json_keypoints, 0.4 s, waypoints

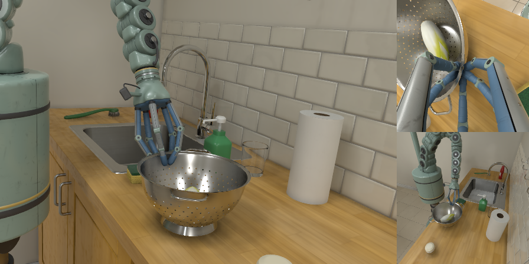R 122 -397 273, -30 -37 -88, 90 20 -39, 1, tips 0 -12 191, 7 -2 191, 0 0 189, -4 6 192, -11 -4 191. Camera -685 -638 571, 95 20 -25, 23 -97 10
{"arm": {"points": [158.0, -352.3, 378.6, 113.1, -399.2, 277.1, 131.9, -395.0, 269.1], "thumb": [0.0, -12.0, 190.5], "index": [6.5, -2.1, 191.2], "middle": [0.2, 0.3, 189.2], "ring": [-4.4, 6.1, 192.3], "little": [-11.2, -3.6, 190.7]}}

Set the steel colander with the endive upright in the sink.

{"arm": {"points": [161.0, -349.5, 441.8, 90.0, -402.8, 352.3, 159.7, -387.6, 321.6], "thumb": [0.0, 20.2, 173.0], "index": [-38.8, 12.8, 160.5], "middle": [-24.7, -34.5, 161.3], "ring": [25.2, -35.5, 159.1], "little": [32.2, 12.3, 163.8]}}
